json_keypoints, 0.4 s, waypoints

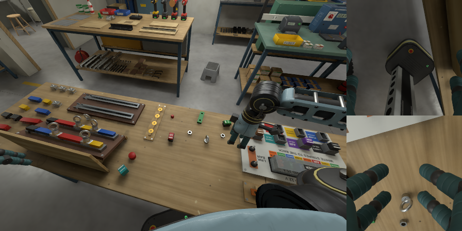R 308 -332 990, 0 -1 -100, -72 69 -1, 33, tips 19 -25 131, 19 24 131, -19 24 131, -19 -24 131. L 336 398 1083, 0 0 -100, 68 -73 0, 112, tips 19 66 131, 19 -66 131, -19 -66 131, -19 66 131. Base. Head -16 50. Camera 125 -21 1448, 61 -18 -77, -28 -96 0
{"right": {"points": [307.9, -330.0, 1109.6, 326.8, -350.0, 989.9, 288.7, -313.2, 989.4], "thumb": [18.9, -24.7, 131.0], "index": [18.6, 24.4, 130.7], "middle": [-18.6, 24.2, 130.6], "ring": [-18.6, -24.3, 131.0]}, "left": {"points": [336.1, 397.5, 1203.3, 380.7, 349.4, 1083.2, 290.8, 445.6, 1083.5], "thumb": [18.6, 66.1, 131.1], "index": [18.6, -66.1, 131.0], "middle": [-18.6, -66.1, 131.0], "ring": [-18.6, 66.1, 131.0]}, "base": [0.0, 0.0, 0.000], "head": [-0.279, 0.877]}

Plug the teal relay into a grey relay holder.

{"right": {"points": [325.5, -156.5, 1109.4, 348.1, -170.7, 989.4, 303.0, -142.3, 989.3], "thumb": [18.9, -25.0, 131.0], "index": [18.6, 24.5, 130.6], "middle": [-18.6, 24.2, 130.4], "ring": [-18.6, -24.2, 130.5]}, "left": {"points": [336.5, 397.7, 1203.1, 381.1, 349.5, 1083.0, 291.2, 445.8, 1083.3], "ring": [-18.6, 66.2, 131.0]}}
